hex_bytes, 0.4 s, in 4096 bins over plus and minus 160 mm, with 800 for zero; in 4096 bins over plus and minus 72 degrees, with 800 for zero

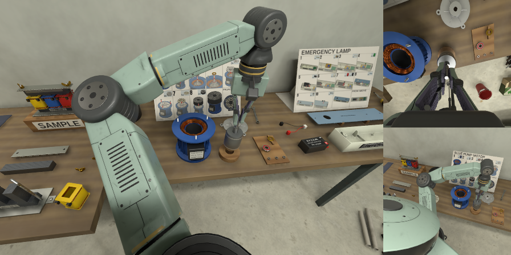R 150 323 393, 0 100 0, 99 0 -16, 7. Base. Camera 513, 0 68 73, 100 0 0

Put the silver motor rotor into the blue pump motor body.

8157693B2804801589FFC800800800
